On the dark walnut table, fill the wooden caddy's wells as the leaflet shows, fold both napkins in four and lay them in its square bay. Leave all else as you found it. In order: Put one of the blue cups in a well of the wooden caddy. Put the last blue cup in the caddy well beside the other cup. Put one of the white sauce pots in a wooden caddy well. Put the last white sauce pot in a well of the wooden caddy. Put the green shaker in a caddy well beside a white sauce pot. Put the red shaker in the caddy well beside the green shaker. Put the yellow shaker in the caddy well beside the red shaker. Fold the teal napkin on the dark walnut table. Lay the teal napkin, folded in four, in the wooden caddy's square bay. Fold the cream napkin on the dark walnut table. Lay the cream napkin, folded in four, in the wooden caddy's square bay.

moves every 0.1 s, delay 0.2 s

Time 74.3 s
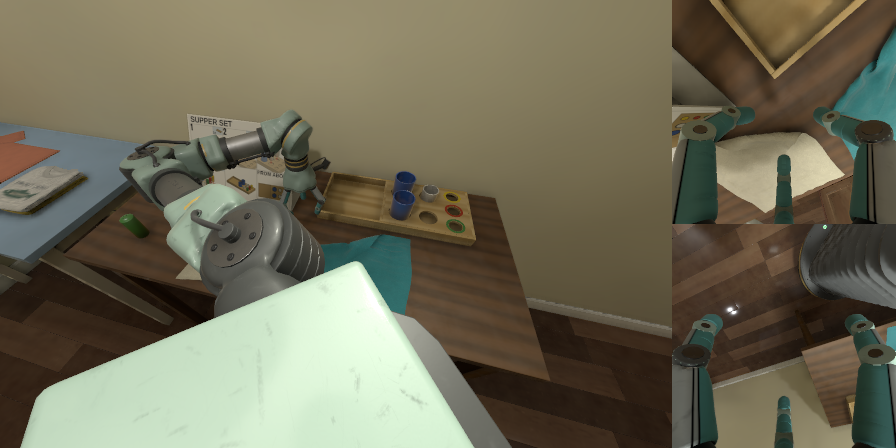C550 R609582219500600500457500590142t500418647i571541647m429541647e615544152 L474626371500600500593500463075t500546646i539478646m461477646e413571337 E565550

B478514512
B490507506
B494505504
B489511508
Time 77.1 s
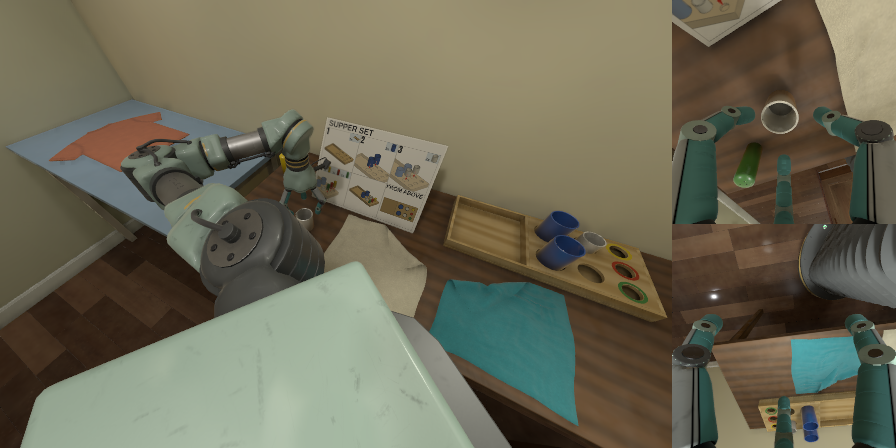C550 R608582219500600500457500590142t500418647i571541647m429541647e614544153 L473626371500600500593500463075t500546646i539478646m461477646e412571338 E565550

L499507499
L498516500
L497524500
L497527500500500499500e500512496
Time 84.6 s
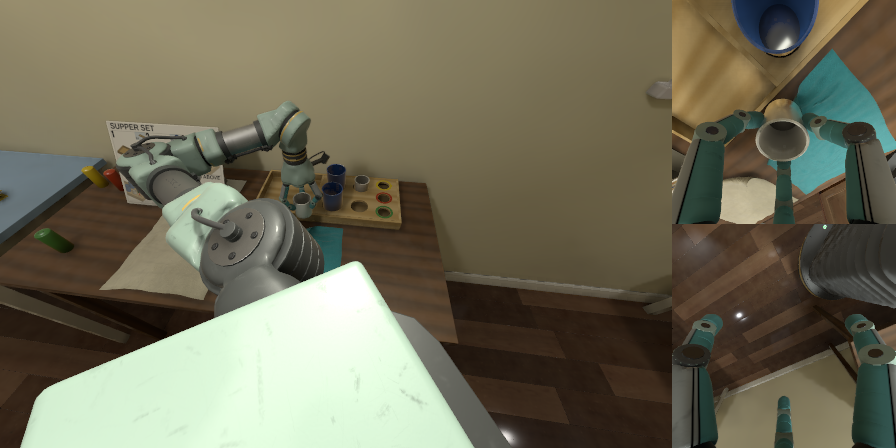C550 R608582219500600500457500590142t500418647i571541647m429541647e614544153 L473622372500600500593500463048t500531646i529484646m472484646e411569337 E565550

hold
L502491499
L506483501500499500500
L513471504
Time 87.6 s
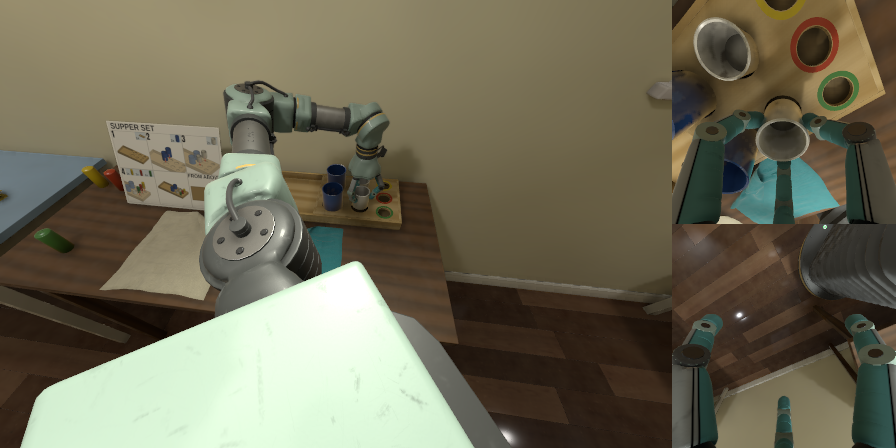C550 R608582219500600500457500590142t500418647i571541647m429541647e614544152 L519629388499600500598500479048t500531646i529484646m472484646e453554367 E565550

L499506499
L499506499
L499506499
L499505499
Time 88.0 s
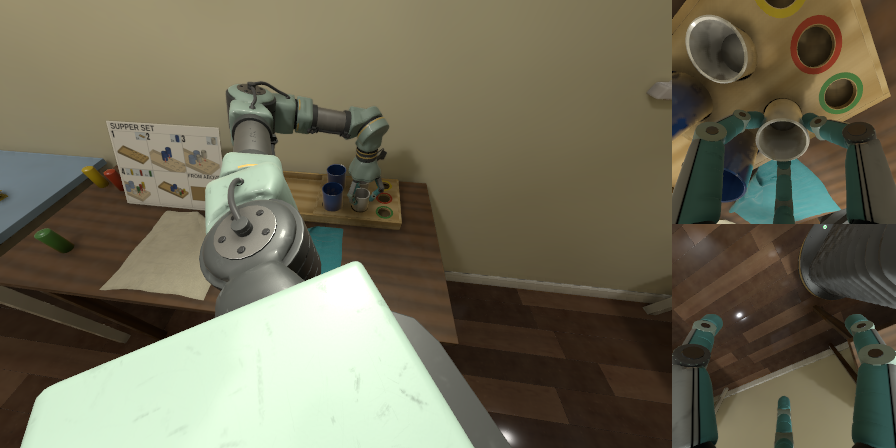C550 R608582219500600500457500590142t500418647i571541647m429541647e614544152 L519632388499600500598500479048t500531646i529484646m472484646e454554368 E565550

L499505498
L500505499
L500506499i472514487m525514489
L500506499
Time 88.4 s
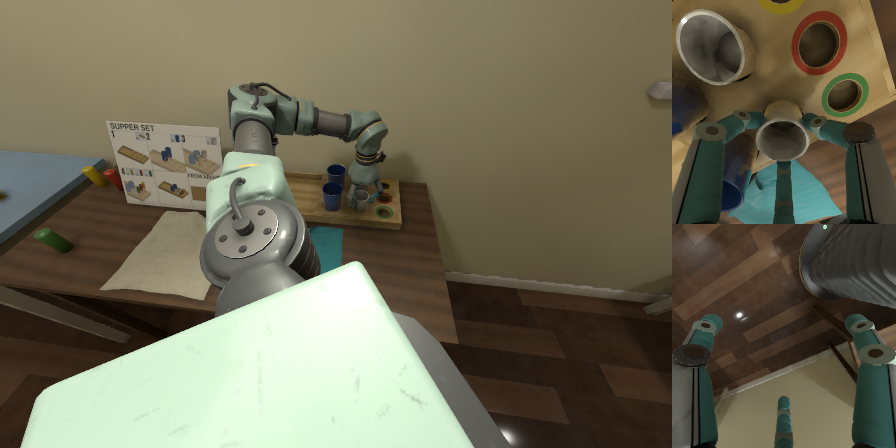C550 R608582219500600500457500590142t500418647i571541647m429541647e614544152 L519634388500600500598500479048t500531646i529484646m472484646e454555368 E565550

L499505498
L499505498
L499505498
L500505499
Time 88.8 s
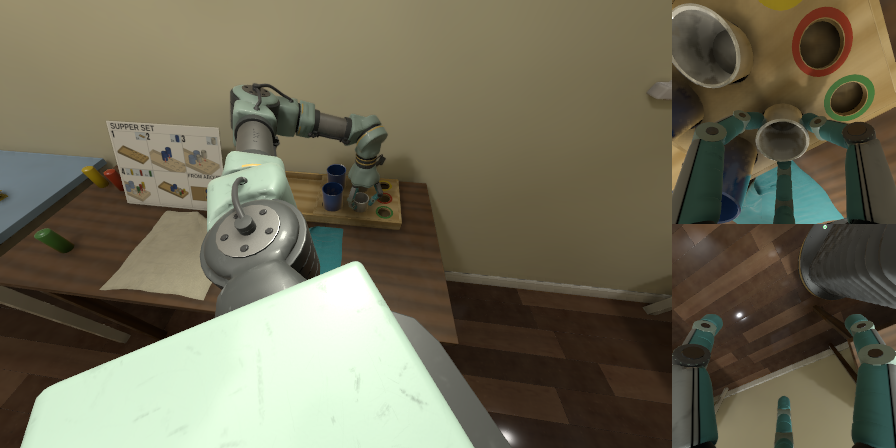C550 R608582219500600500457500590142t500418647i571541647m429541647e614544152 L519636388499600500598500479048t500531646i528483646m472484646e455555368 E565550

L500504499
L499498499
Lt501480492i473516486m526514488
hold
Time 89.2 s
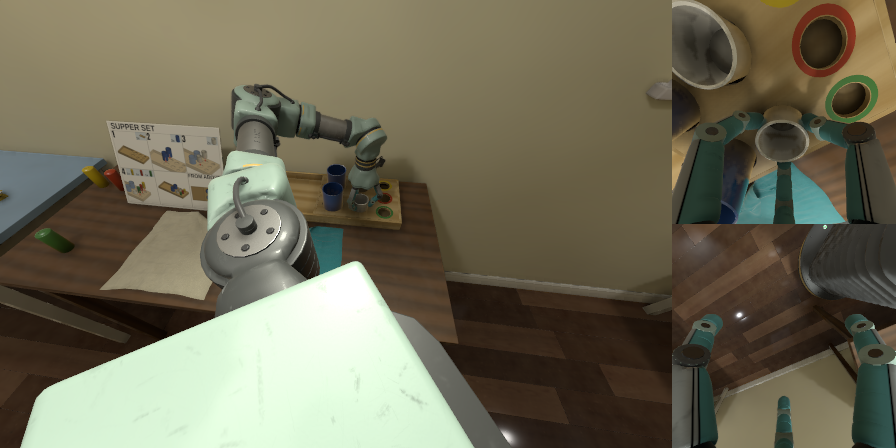C550 R608583219500600500457500590142t500418647i571541647m429541647e614544153 L519637389500600500598500479048t500530646i528482646m472484646e456555369 E565550

hold
hold
hold
Lt501484494i478513490m522511491
Lt500494498i491505497m509504497
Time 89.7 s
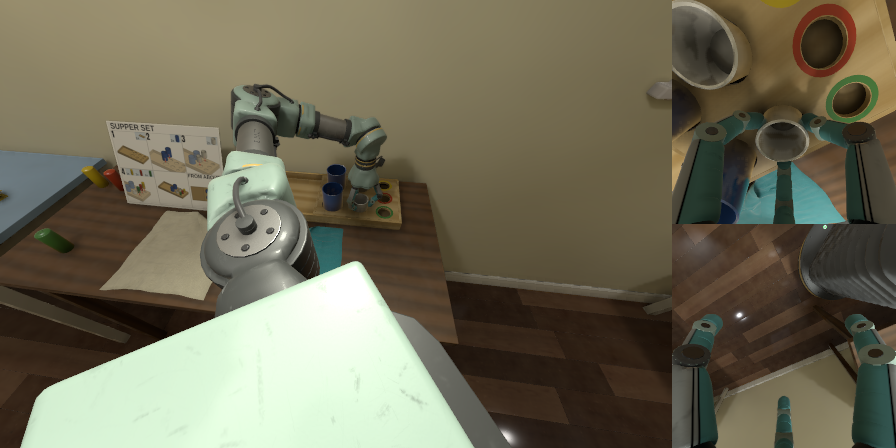C550 R608582219500600500457500590142t500418647i571541647m429541647e614544152 L519637388500600500598500479049t500530646i529483646m472484646e455555368 E565550

Lt500501500i501500500m499500500
Lt500502500i501499500m498499500
Lt500503500i502499500m498499500
Lt500504500i503498500m497498500
Lt500508500i507497500m494496500
Li505498500m495497500
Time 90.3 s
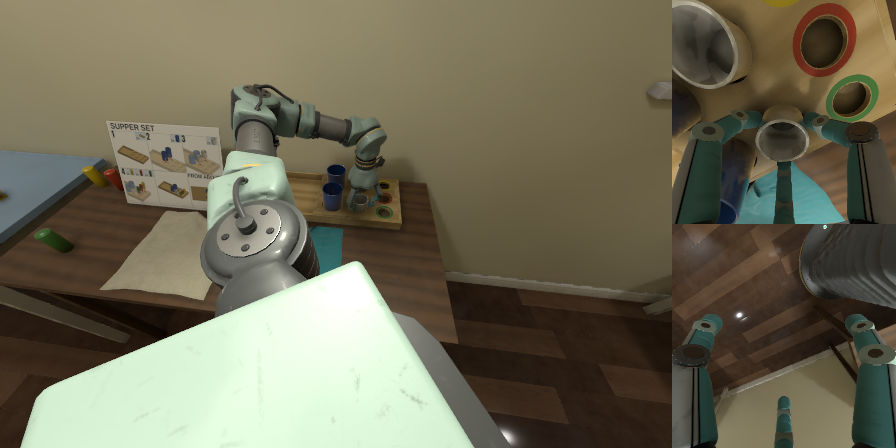C550 R608582219500600500457500590142t500418647i571541647m429541647e614544152 L519637388500600500598500479058t500535646i532481646m468482646e455555368 E565550

Lt500505500
hold
hold
hold
L500491499
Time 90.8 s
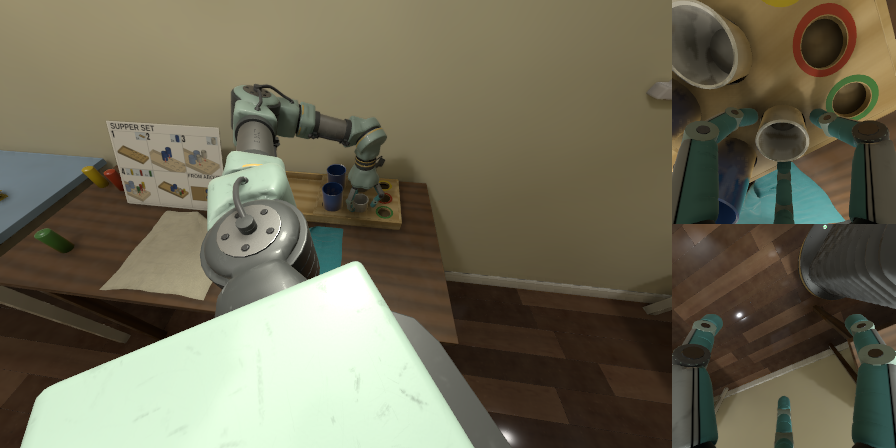C550 R608582219500600500457500590142t500418647i571541647m429541647e614544152 L519637388500600500598500479068t500542646i536479646m464479646e455555368 E565550

L500482499
L500465499
L499450498t500497500i497502500m503502500
L499437499t500496500i496502500m504502500
L499431498t500499500i499500500m501500500
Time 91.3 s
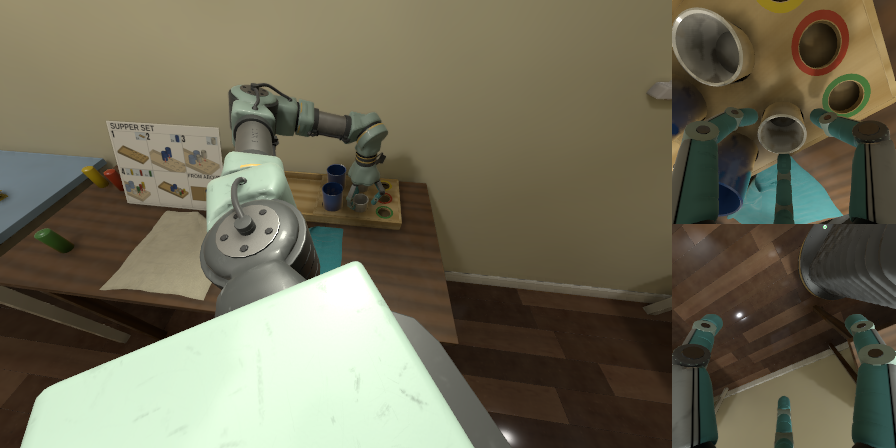C550 R608582219500600500457500590142t500418647i571541647m429541647e614544152 L519629388500600500598500479067t500541646i536479646m464480646e453554367 E565550

L499429498t500495500i493504499m507504499
L498430498t500498500i498501500m502501500
L493435496t500494499i492505498m509505498
L487442492t500501501i501500501m499499501
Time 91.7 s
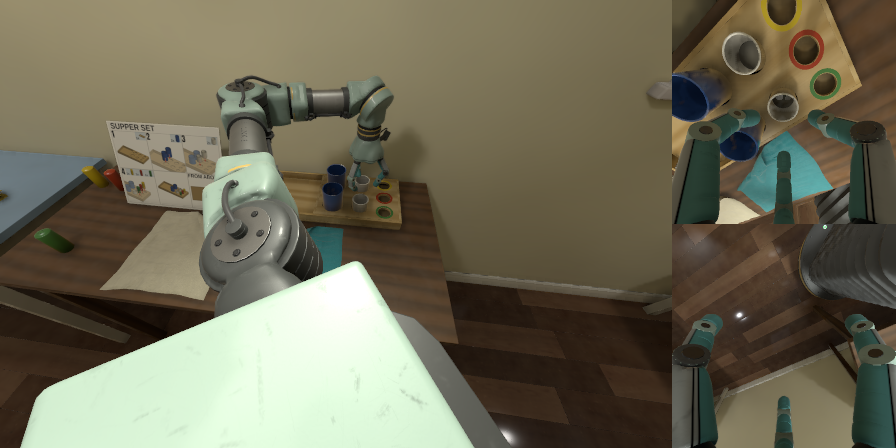C550 R608582219500600500457500590142t500418647i571541647m429541647e614544152 L519609388500600500598500479057t500537646i531482646m469482646e452552367 E565550

L475454487i502499501
L465466482500499500500t500502501m496498501
L453479476
L445489472
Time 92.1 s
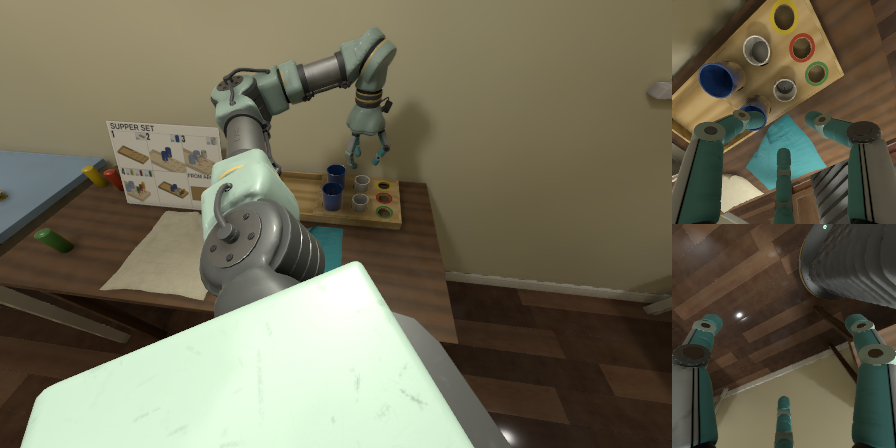C550 R608583219500600500457500590142t500418647i571541647m429541647e614544152 L514591386500600500598500479056t500537647i531482647m470482647e447551365 E565550

L439495470500500500500
L437498469e446511469
L436499468e442502462
L436499468e441495456
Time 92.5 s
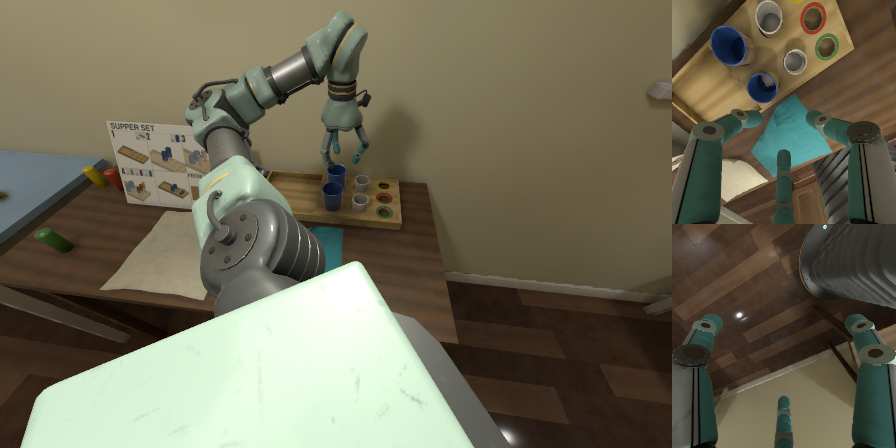C550 R608582219500600500457500590142t500418647i571541647m429541647e614544152 L496588377501600500598499480057t500537647i531482647m468482647e432557357 E565550

L438501469e443490451
L442505472e449489449
L450515475e456497450
L459526479
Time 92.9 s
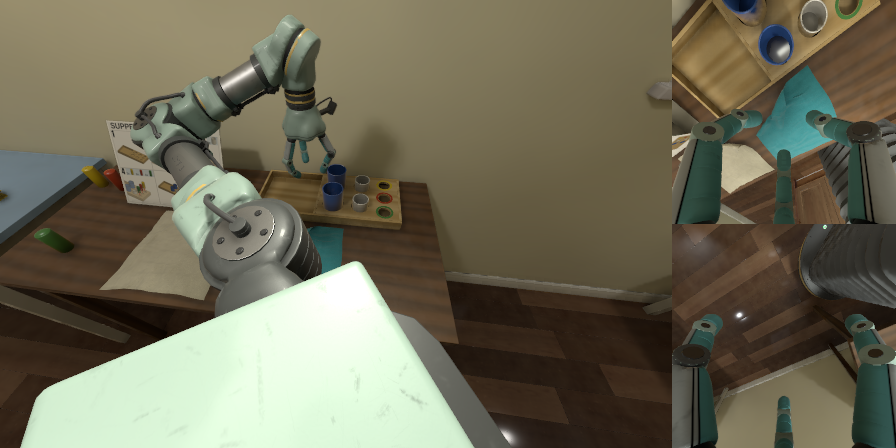C550 R608582219500600500457500590142t500418647i571541647m429541647e614544152 L476588367501600500598499480057t500537647i532482647m468482647e413555341 E565550

L470540484
L480551489
L487558493e490532478
L491559495e494533482
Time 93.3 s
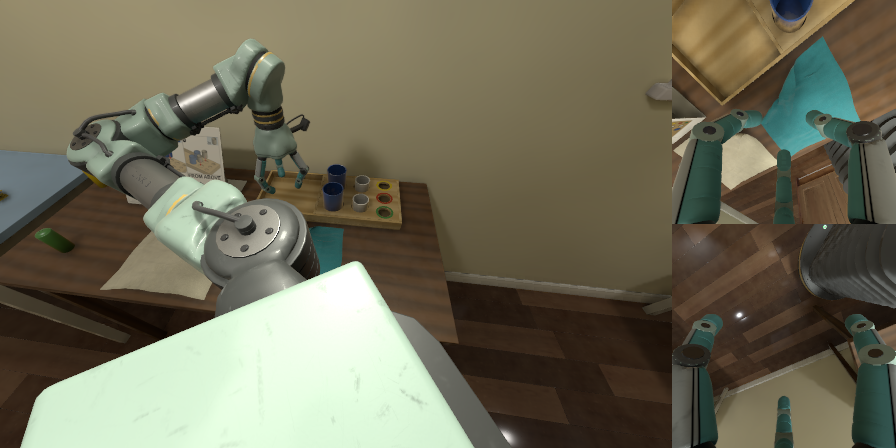C550 R608583219500600500457500590142t500418647i571541647m429541647e614545153 L463598361500600500598500480057t500537647i532482647m468482647e403560328 E565550

L494549496
L496535497
L498519497
L499508498
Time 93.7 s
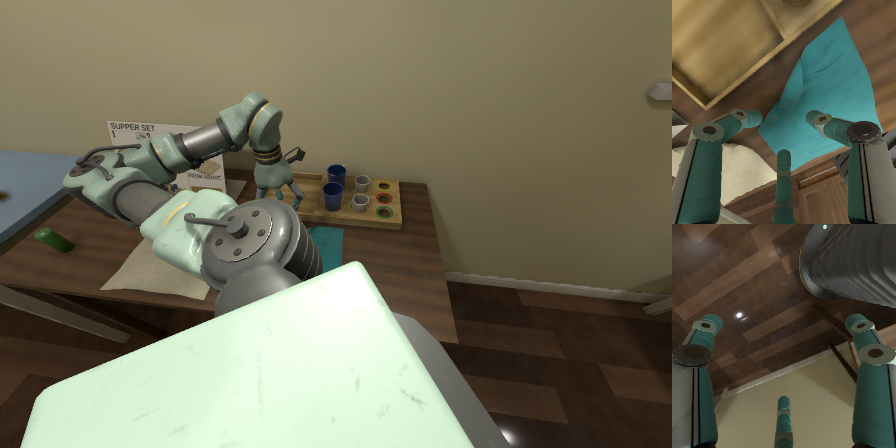C550 R608583219500600500457500590142t500418647i571541647m429541647e614545153 L460617359500600500598500480057t500537647i532482647m468482647e401569322 E565550

hold
hold
hold
hold
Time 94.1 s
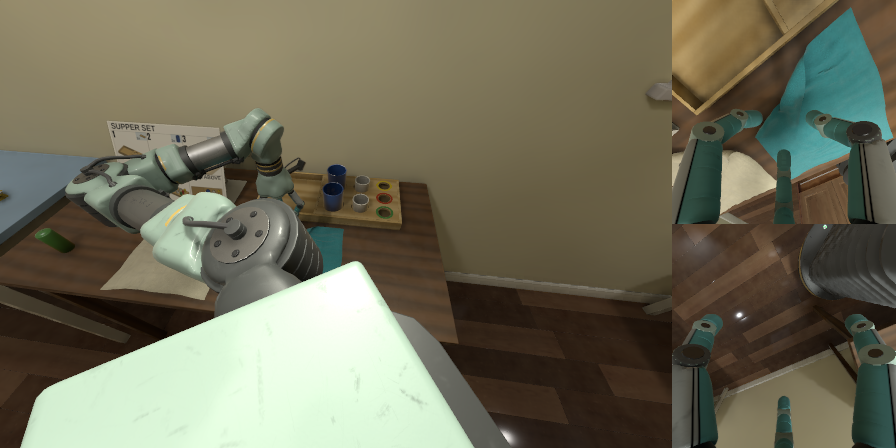C550 R608583219500600500457500590142t500418647i571541647m429541647e614545153 L460620359500600500598500480057t500537647i532482647m468482647e401570322 E565550

B495503502
B487509505
B477516509
B468523513
B460528516
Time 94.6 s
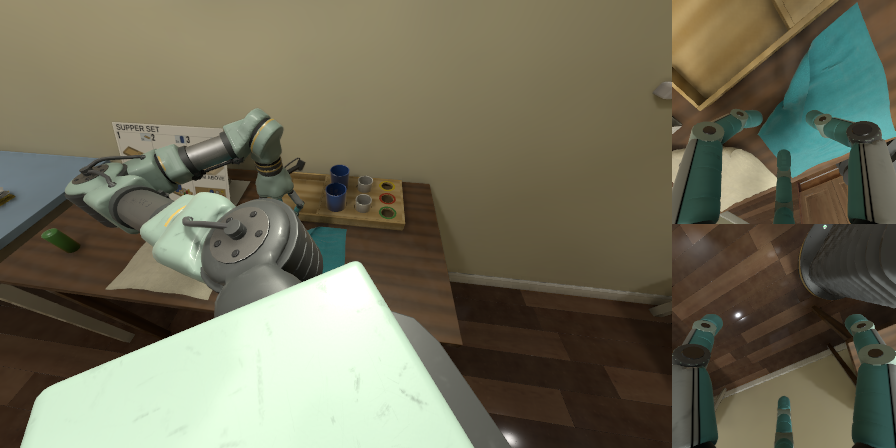C550 R607583219499600500457499590142t500418647i571541647m429541647e611545153 L459620359500600500598501480057t500537647i532482647m468482647e398570321 E565550

B453532518
B449535520
B447536521
B446537521
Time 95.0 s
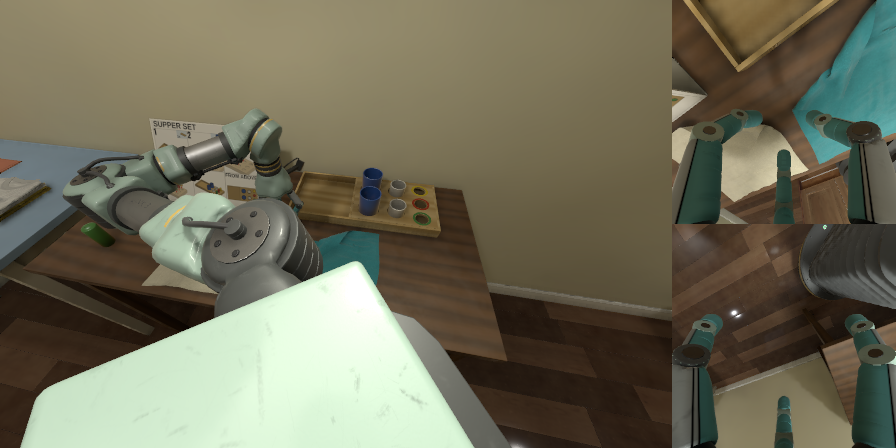C550 R608583219500600500457500590142t500418647i571541647m429541647e614545152 L459620359500600500598500480057t500537647i532482647m468482647e400570321 E565550

B446536521
B449535520
B453532519
B459528516
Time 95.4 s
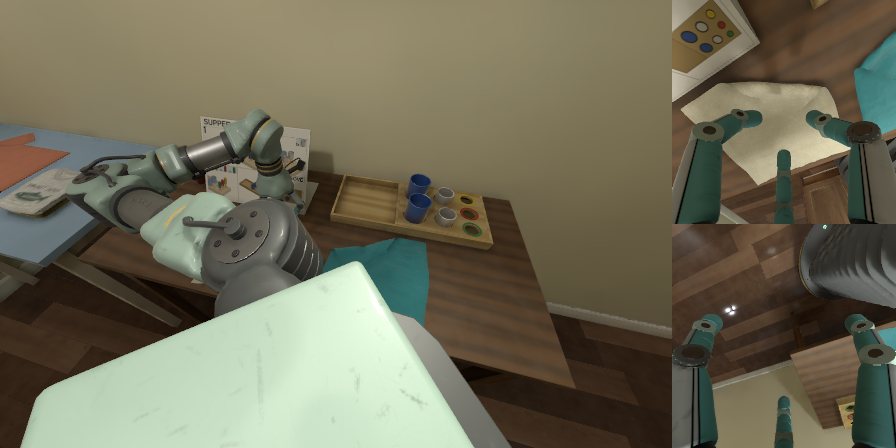C550 R608583219500600500457500590142t500418647i571541647m429541647e615545152 L460620359500600500598500480057t500537647i532482647m468482647e402570321 E565550

B466523513
B475517510
B485511507
B493505503
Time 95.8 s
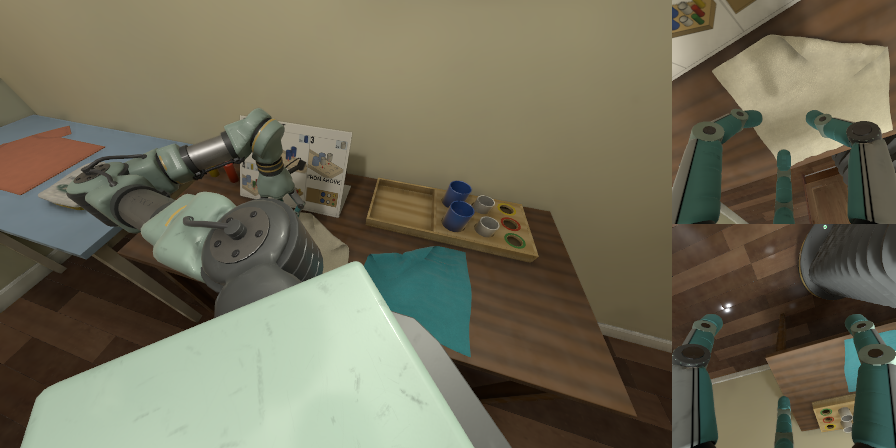C550 R609582219500600500457500590142t500418647i571541647m429541647e616545152 L461620359501600500598499480057t500537647i532482647m468482647e403570321 E565550

B495505502
B490511505
B481520509
B472527512
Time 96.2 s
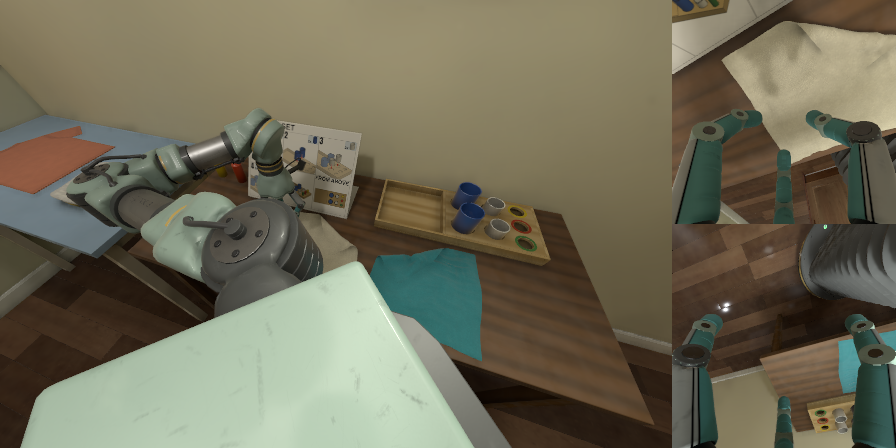C550 R608584220499600500457499590142t500418647i571541647m429541647e612545153 L459620359499600500598501480057t500537647i532482647m468482647e399570323 E565550

B465534515
B459540518
B456544519
B454545520
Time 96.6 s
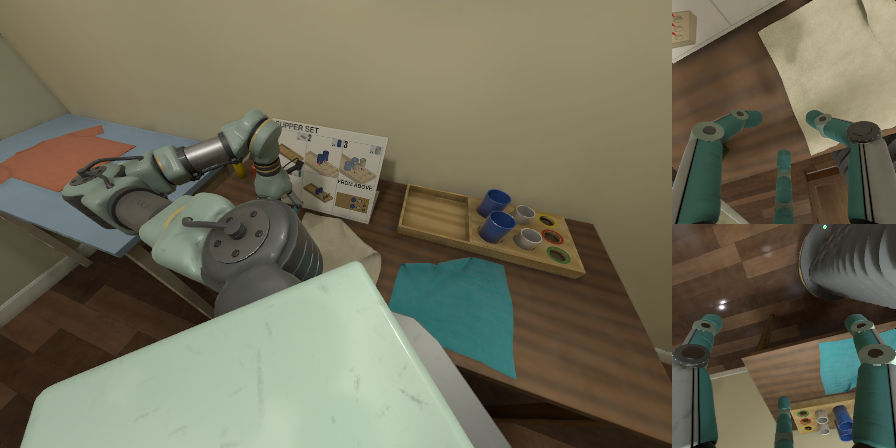C550 R607582219500600500457500590142t500418647i571541647m429541647e614544153 L459620359500600500598500480057t500537647i532482647m468482647e400570321 E565550

B453545521
B454545521
B457543519
B460539518
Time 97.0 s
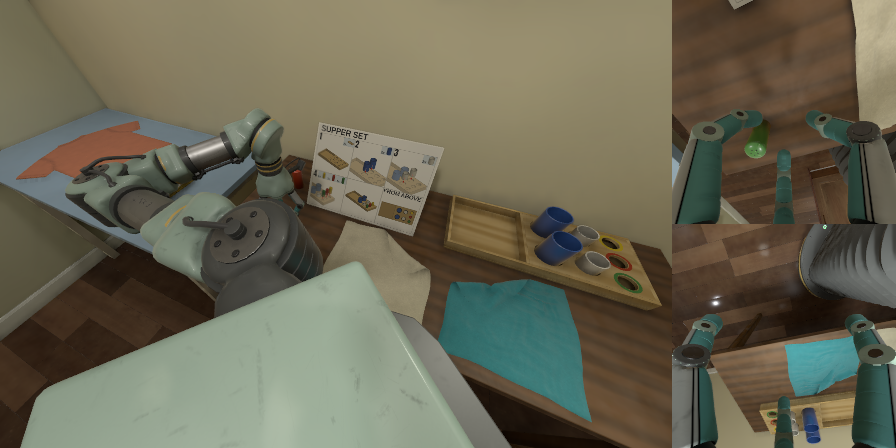C550 R608583219500600500457500590142t500418647i571541647m429541647e614545152 L460620359500600500598500480057t500537647i532482647m468482647e401570321 E565550

B465534516
B472528513
B479521509
B487513506
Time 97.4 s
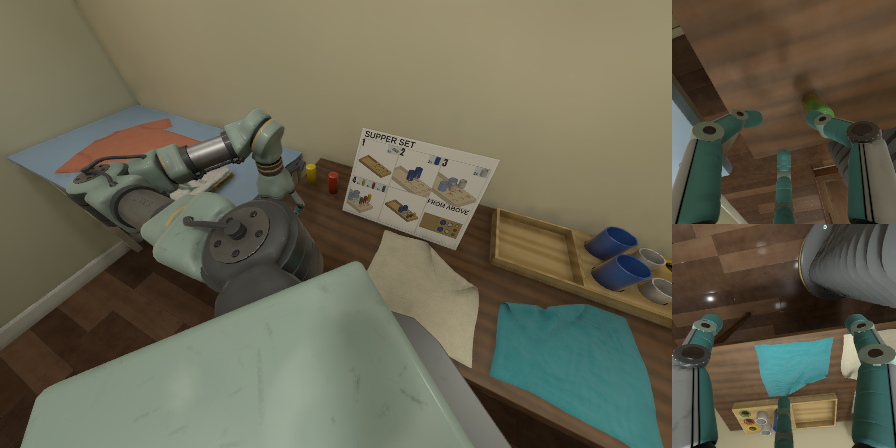C551 R609582219500600500457500590142t500418647i571541647m429541647e616545152 L461620359501600500598499480057t500537647i532482647m468482647e403570321 E565550

hold
hold
L503498498 B500500500
L504499497
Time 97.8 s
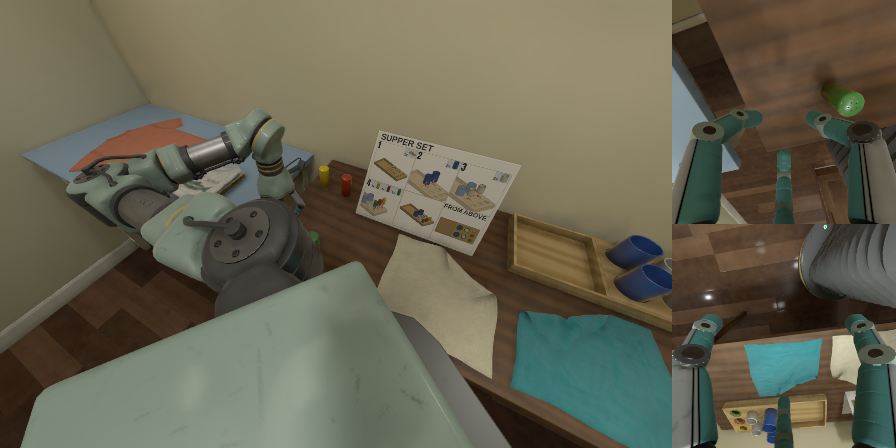C550 R609583219500600500457500590142t500418647i571541647m429541647e615545152 L461620359500600500598500480057t500537647i532482647m468482647e402570321 E565550

L506500494
L516500486
L528499479
L537498474e519507527
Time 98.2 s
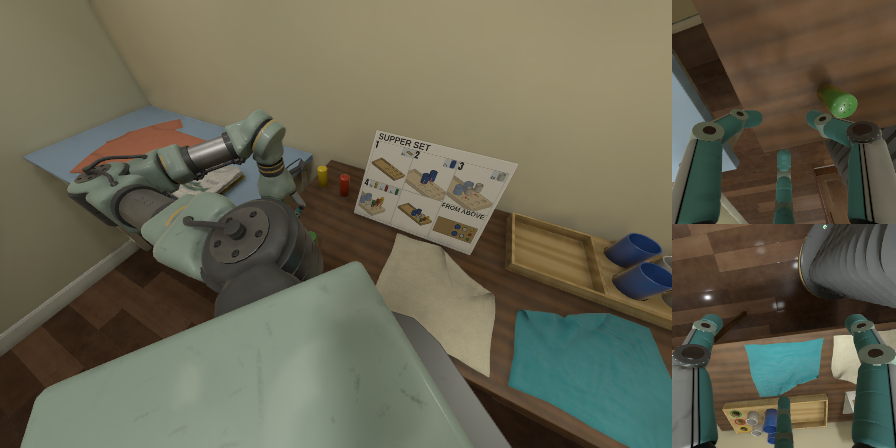C550 R608583219500600500457500590142t500418647i571541647m429541647e614545153 L463620357500600500598500480057t500537647i532482647m468482647e402570323 E565550

L538498472e522509529
L531498477e520509525
L521499484
L511499491
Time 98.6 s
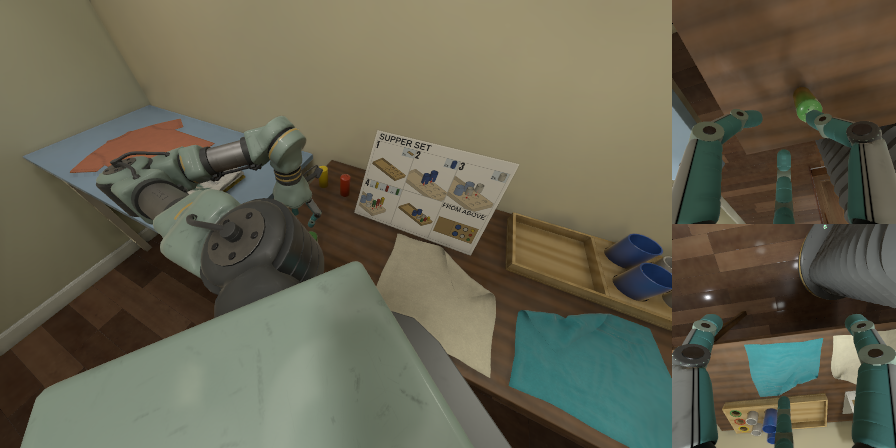C550 R608583219500600500457500590142t500418647i571541647m429541647e614545153 L474620349500600500598500480057t500537647i532482647m468482647e407573331 E565550

hold
hold
hold
hold
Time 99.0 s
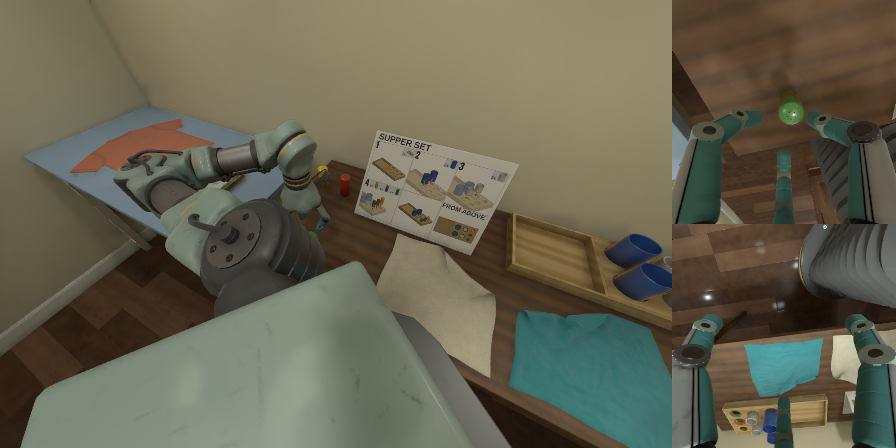C550 R608583219500600500457500590142t500418647i571541647m429541647e614545153 L478620347500600500598500480057t500537647i532482647m468482647e410573334 E565550

hold
L501501499
L502505499
L505512497500500501500
L508519496
L507523495
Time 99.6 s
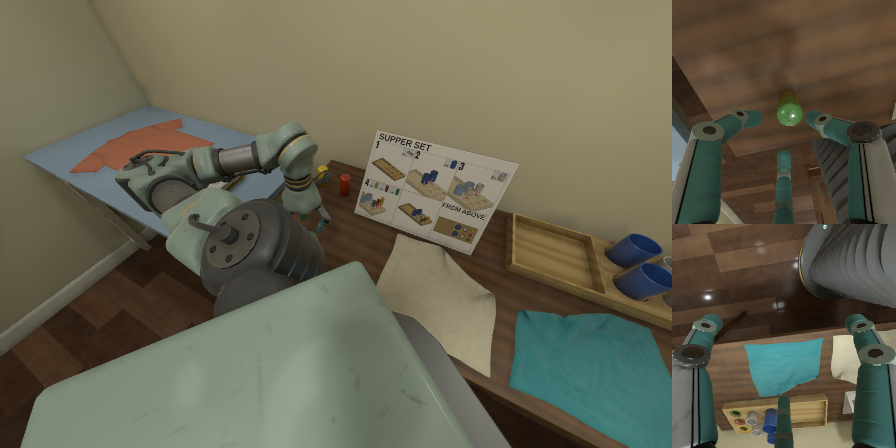C550 R608583219500600500457500590142t500418647i571541647m429541647e614545153 L478622347500600500598500480057t500537647i532482647m468482647e410574335 E565550

L504524495
L501523497e500501500
L499521497e498496500
L499516498e498492502
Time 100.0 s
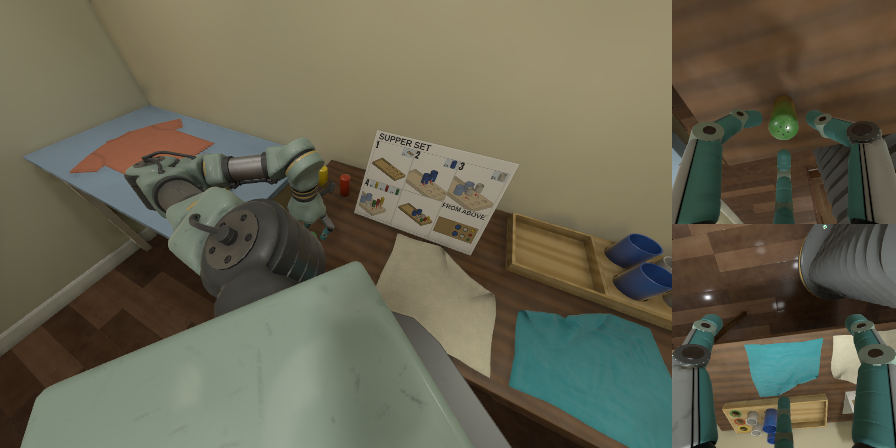C550 R608583219500600500457500590142t500418647i571541647m429541647e614545153 L480630346499600500598501480057t500537647i532482647m468482647e411575336 E565550

L499511499e500493503
Le501495503
L500502499
hold
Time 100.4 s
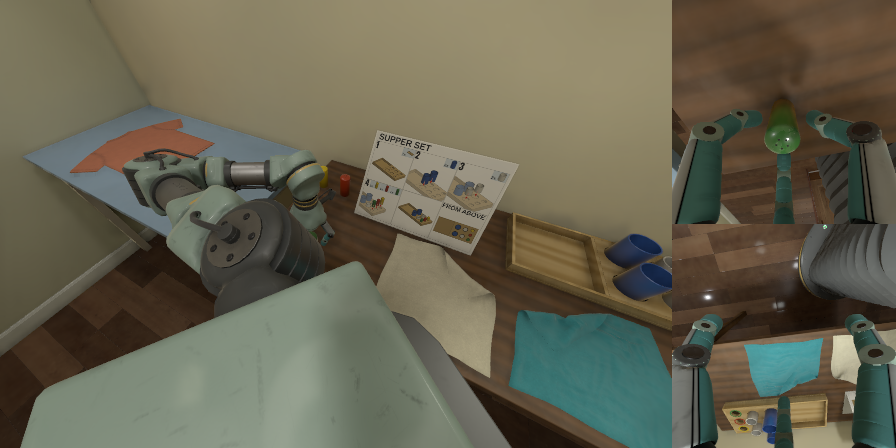C550 R608583219500600500457500590142t500418647i571541647m429541647e614545153 L480635346499600500598501480057t500537647i532482647m468482647e411573336 E565550

Lt500495500i496502500m504502500
Lt500494500i496503500
Lt500494500i496503500m504503500
Lt500494500i496503500m504503500
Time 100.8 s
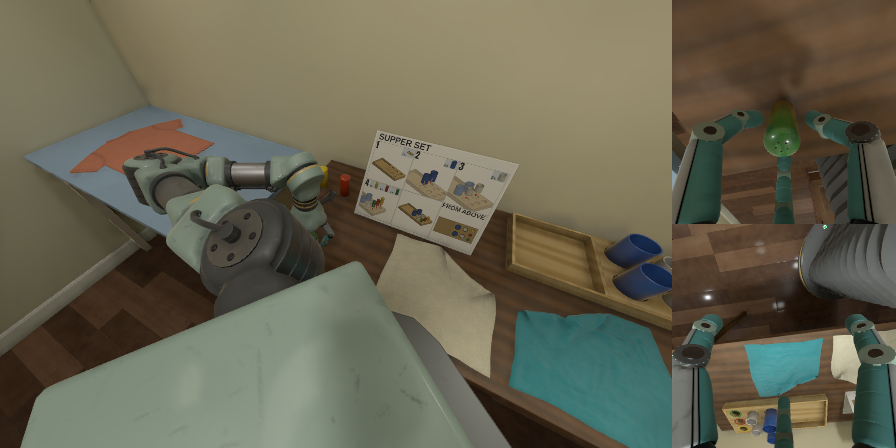C550 R608583219500600500457500590142t500418647i571541647m429541647e614545153 L480635346499600500598501480051t500533647i529483647m471483647e411573336 E565550

Lt500494500i495502500m504503500
Lt500494500i495502500m504502500
Lt500494500i495502500m505502500
Lt500494500i495503500m504502500
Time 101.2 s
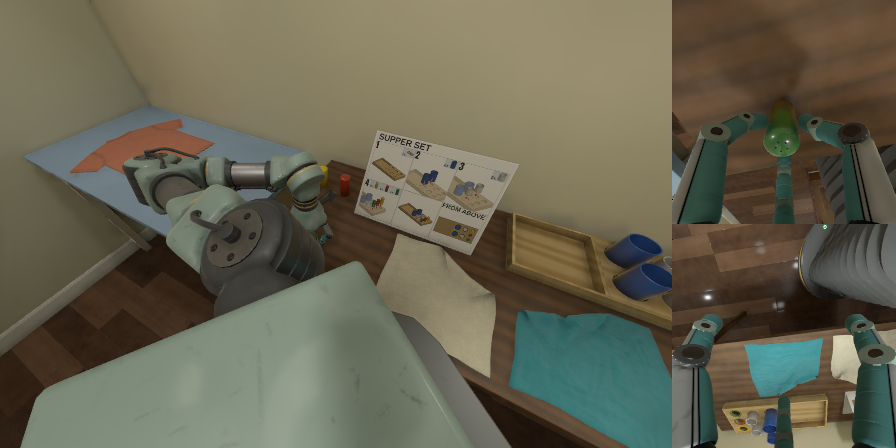C550 R608583219500600500457500590142t500418647i571541647m429541647e614545153 L480635346499600500598501480039t500525647i524486647m475486647e411573336 E565550

Lt500500499i500501500m504502500
Lt500495498i494504498m506503498
L499499499t500486494i483510492m516509492
Lt500478490i474515485m524514486
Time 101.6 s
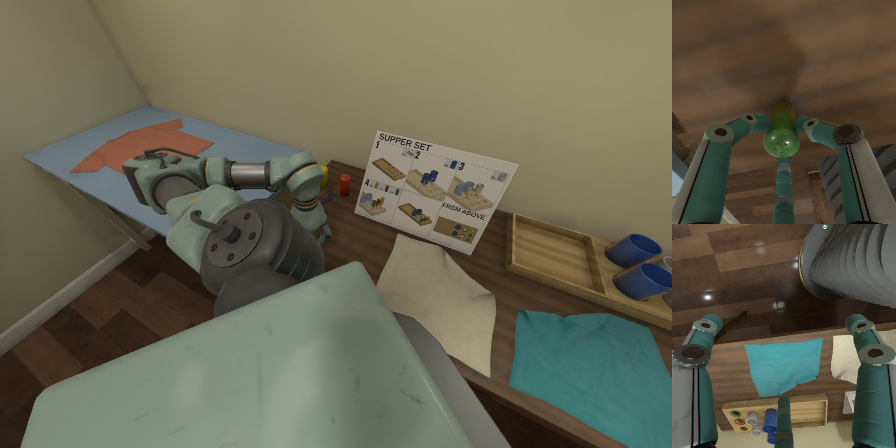C550 R608583219500600500457500590142t500418647i571541647m429541647e614545153 L480635346499600500598501480035t500524647i523487647m478487647e411573336 E565550

L499498499t500478489i472516483m526515484
L499495499m525515485
L499491499
L500482499i474517484
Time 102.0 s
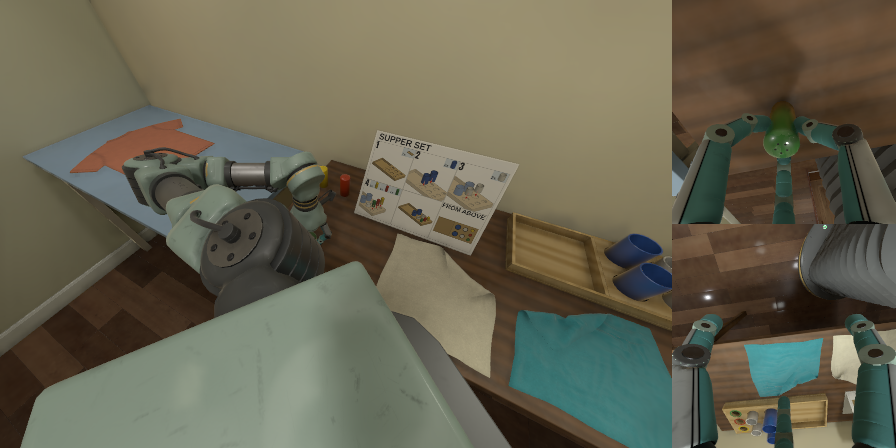C550 R608583219500600500457500590142t500418647i571541647m429541647e614545153 L480635346499600500598501480031t500521646i521487647m479488646e411573336 E565550

L500475500t500485493i480513489m519510490
L500473501i481513490m518510491
L499477501
L499485500t500483492i478514488m521512489
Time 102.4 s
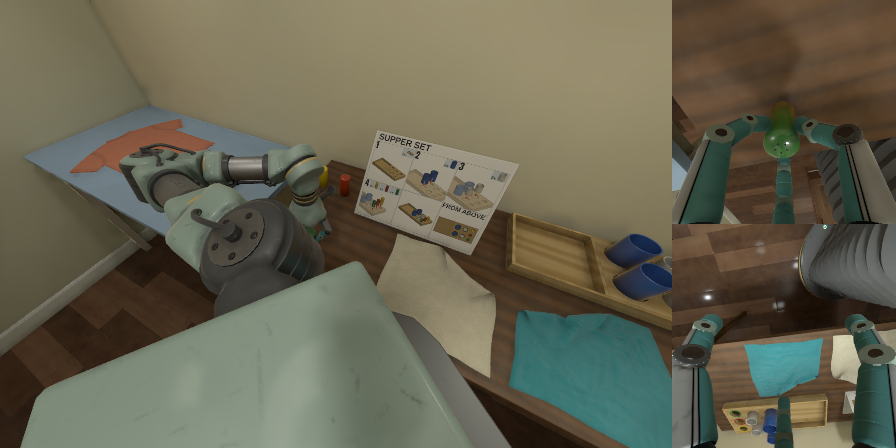C550 R608583219500600500457500590142t500418647i571541647m429541647e614545153 L480629346499600500598501480032t500521646i522487647m479488646e411570337 E565550

L499492499499500500500t500481491i476515486m523513487
Lt500479490i473516484m525514485
hold
hold
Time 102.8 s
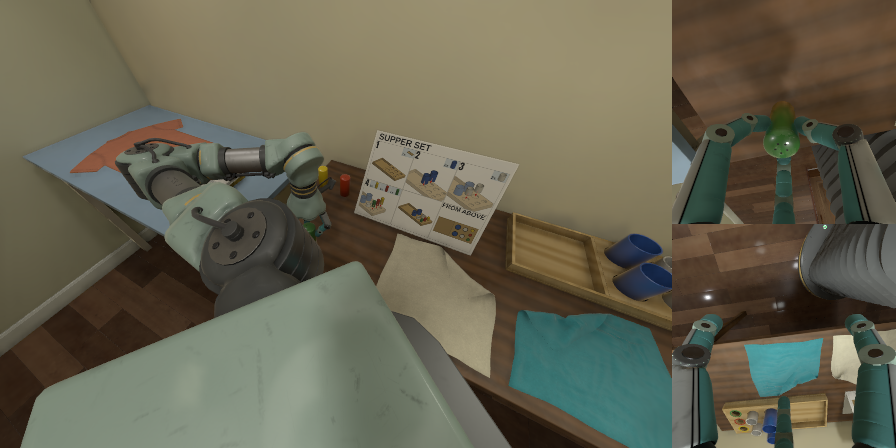C550 R608583219500600500457500590142t500418647i571541647m429541647e614545153 L480625347499600499598500480031t500521646i521487647m479488646e411569337 E565550

hold
hold
B502498499
B508492496
B516484493
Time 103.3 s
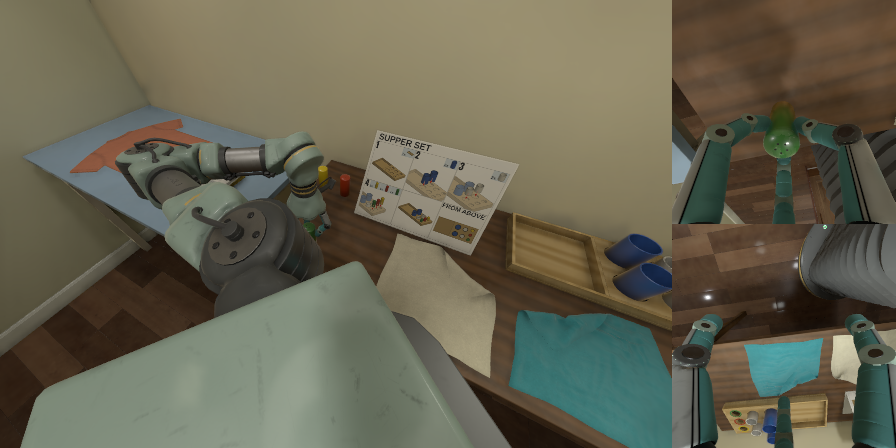C550 R608583219500600500457500590142t500418647i571541647m429541647e615545152 L480625346499600499598500480031t500521646i521487646m479488646e411569337 E565550

B524476489
B531468485
L504497498 B537462482
B541457480
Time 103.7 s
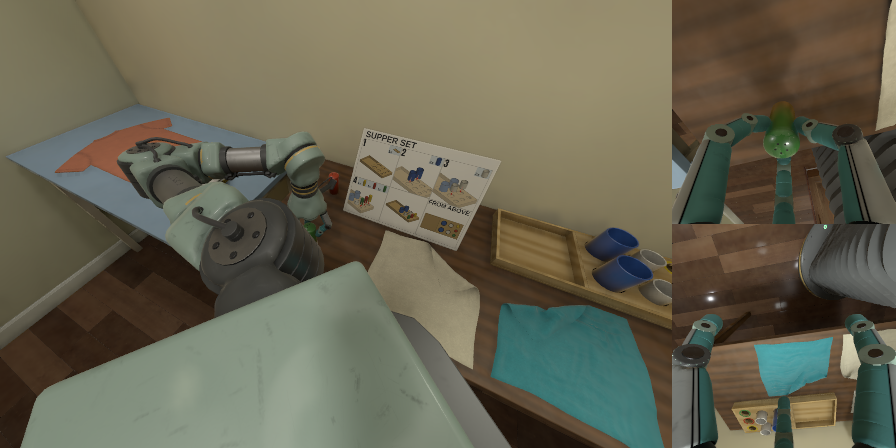C551 R609583219500600500457500590142t500418647i571541647m429541647e616545151 L481625346500600499598500480031t500521646i521487646m479488646e413569337 E565550

B544454479
B545453479
B545454479
B543456479
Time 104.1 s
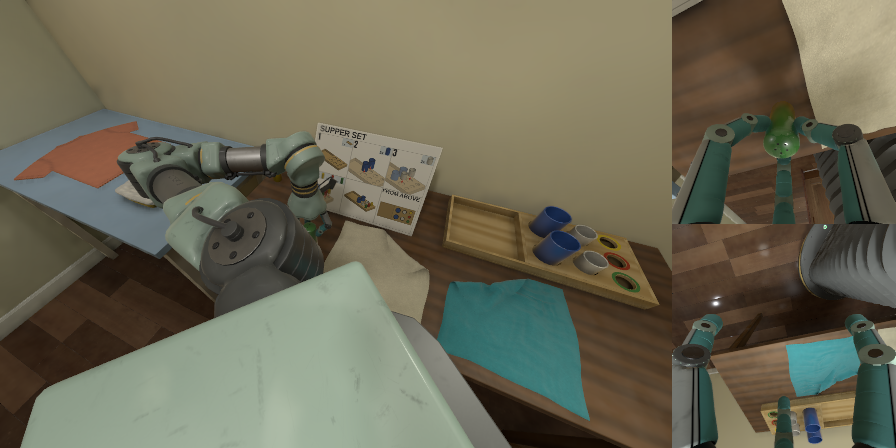C550 R608583219500600500457500590142t500418647i571541647m429541647e614545152 L480625346499600499598501480031t500521646i521487646m479488646e411569337 E565550

Li474517483 B539460481
B534465483
B528471486
B521478490
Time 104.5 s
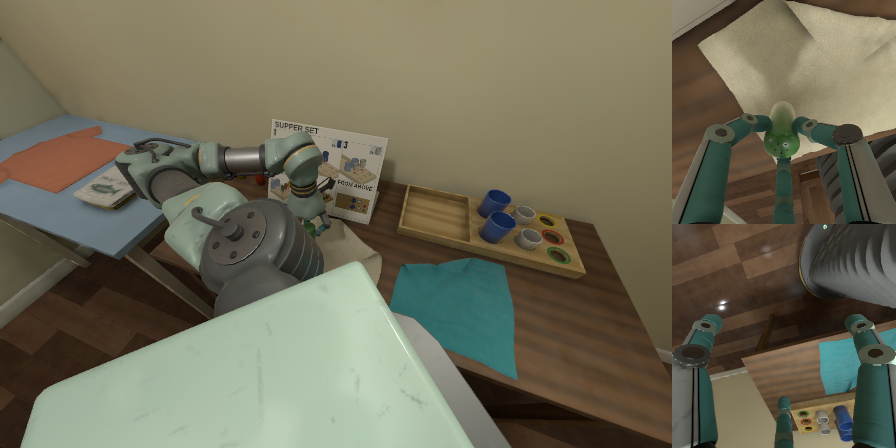C550 R608583219499600500457500590142t500418647i571541647m429541647e613545153 L479625347499600499598501480031t500521646i521487646m479488646e409569337 E565550

B513487494
B506495497
B506496497
B514490495
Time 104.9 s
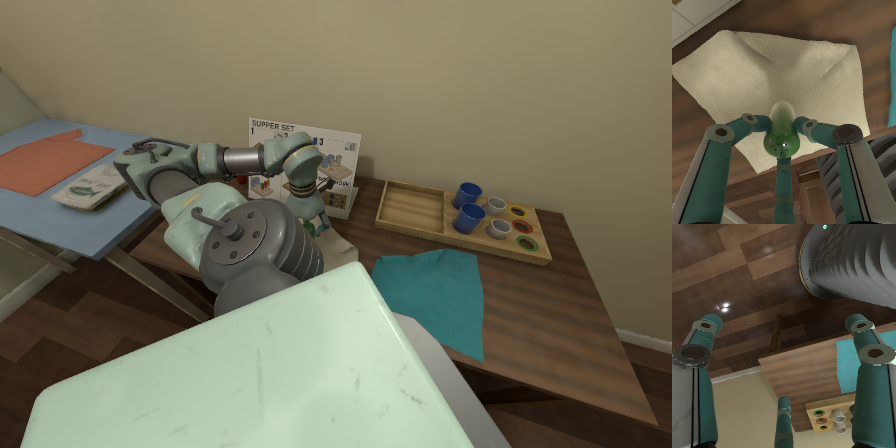C550 R607583219499600500457499590142t500418647i571541647m429541647e612545153 L479625347499600499598501480031t500521646i521487646m479488646e409569338 E565550

B524482491
B533475486
B541470482
B547466480
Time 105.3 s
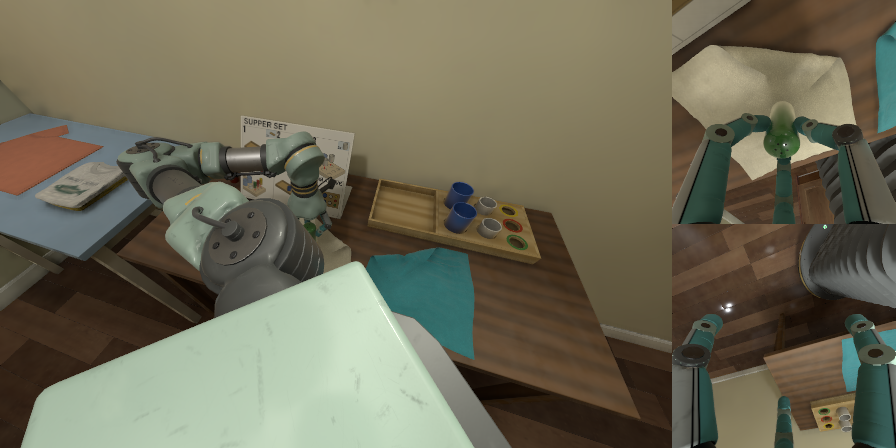C551 R609582219500600500457500590142t500418647i571541647m429541647e617545151 L482626346500600499598500480031t500521646i521487646m479488646e414569337 E565550

B550463479
B552461479
B552461478
B550462478
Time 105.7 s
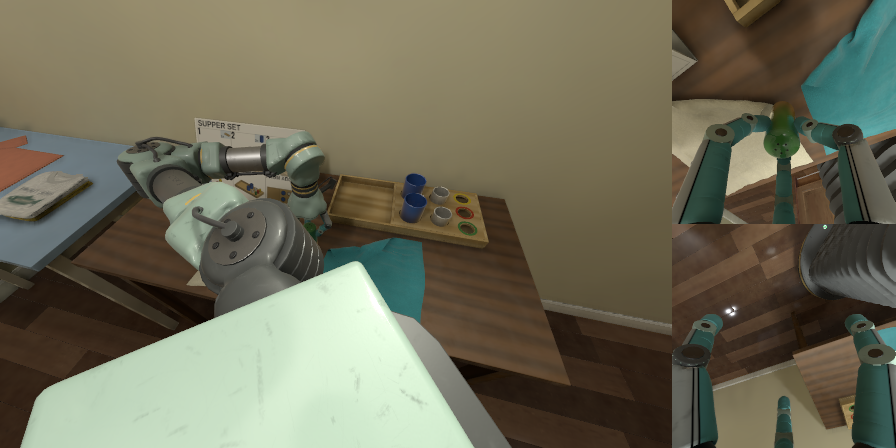C550 R608583219500600500457500590142t500418647i571541647m429541647e611545154 L480625346499600499598500480031t500521646i521487646m479488646e407569337 E565550

B547465480
B542469482
B535474485
B527480489
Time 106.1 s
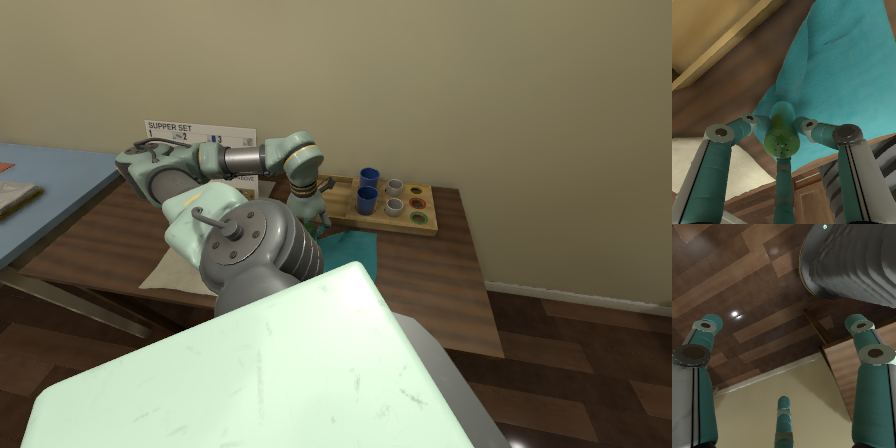C550 R608583219499600500457500590142t500418647i571541647m429541647e613545153 L480625347499600499598501480031t500521646i521487646m479488646e409569337 E565550

B518487493
B508494496
hold
hold
